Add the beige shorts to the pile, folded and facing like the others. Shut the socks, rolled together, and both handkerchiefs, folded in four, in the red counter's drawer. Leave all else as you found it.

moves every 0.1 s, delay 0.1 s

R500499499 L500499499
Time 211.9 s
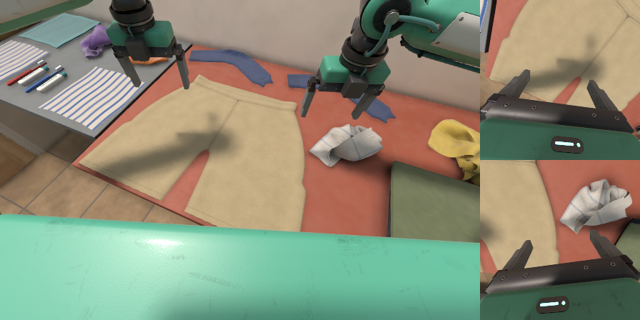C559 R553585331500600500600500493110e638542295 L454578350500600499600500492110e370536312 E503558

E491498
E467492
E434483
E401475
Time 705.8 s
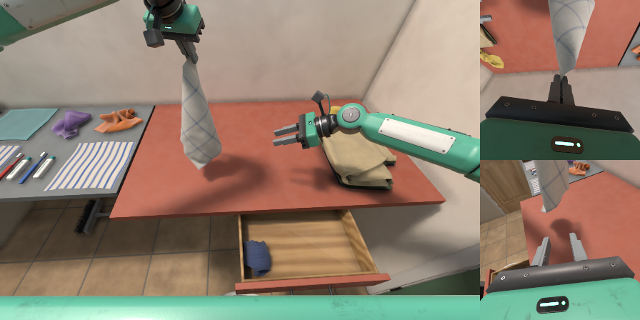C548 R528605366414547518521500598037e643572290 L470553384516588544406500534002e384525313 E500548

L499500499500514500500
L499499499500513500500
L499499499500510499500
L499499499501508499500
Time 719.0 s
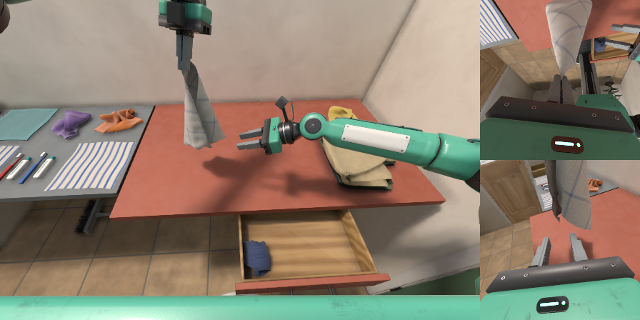C548 R500603360409537516517500598037e630573304 L466554371484591461592500461002e420505317 E500548

hold
hold
hold
hold
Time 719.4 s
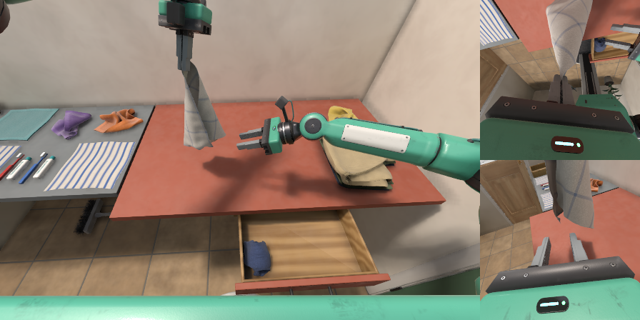C548 R500603360409537516517500598037e630573304 L466554371484591461592500461002e420505317 E500548

hold
hold
hold
hold
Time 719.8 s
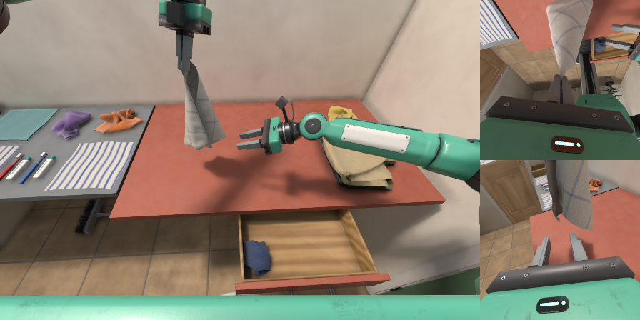C548 R500603360409537516517500598037e630573304 L466554371484591461592500461002e420505317 E500548

hold
hold
hold
hold
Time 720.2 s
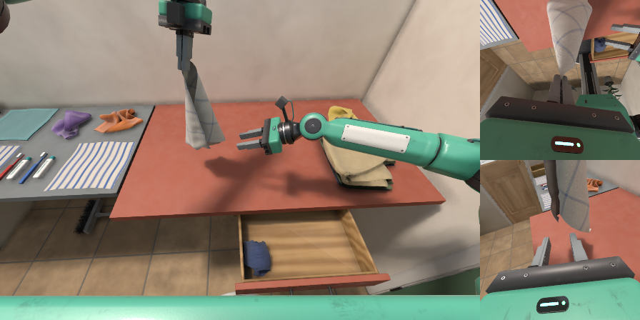C548 R500603360409537516517500598037e630573304 L466554371484591461592500461002e420505317 E500548

hold
hold
hold
hold
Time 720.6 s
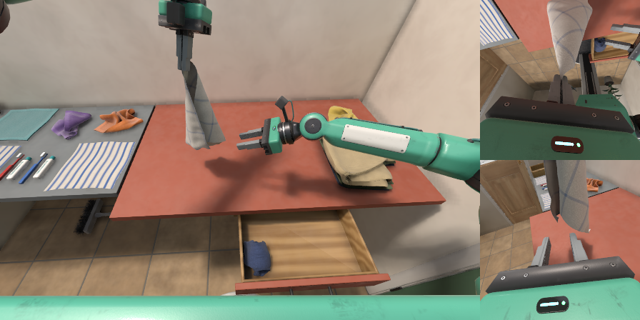C548 R500603360409537516517500598037e630573304 L466554371484591461592500461002e420505317 E500548

hold
hold
hold
hold
